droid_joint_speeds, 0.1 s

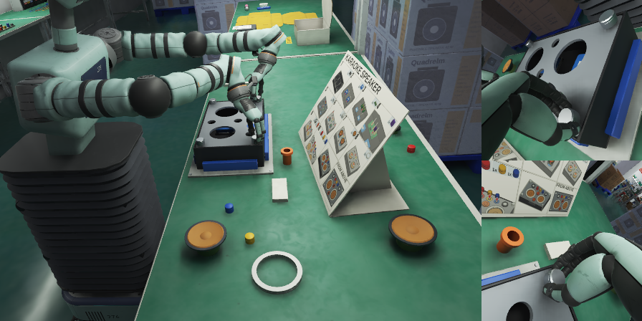R joints 101 39 -82 82 108 -128 165, 617 -135 98, 1 -1 -100, 53 -85 1, 18, tips 14 24 104, 18 54 105, 4 55 105. L joints 90 33 -48 36 151 -129 -51, 618 145 98, -1 0 -100, 52 85 -1, 17, tips 14 -25 104, 18 -55 105, 3 -55 105. Torso joints 170. Base. Camera 672 -1043 612, -10 83 -54, 99 5 -9

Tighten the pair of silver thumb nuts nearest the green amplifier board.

[-0.05, 0.06, 0.07, 0.10, -0.14, 0.07, -0.18, 0.76, 0.000, 0.000, 0.000, 0.000, 0.000, 0.000, 0.000, 0.000, 0.000, -0.05, 0.07, 0.01, 0.16, -0.07, 0.16, 0.09, 0.77, 0.000, 0.000, 0.000, 0.000, 0.000, 0.000, 0.000, 0.000, 0.000, 0.000, 0.000, 0.000, 0.00]
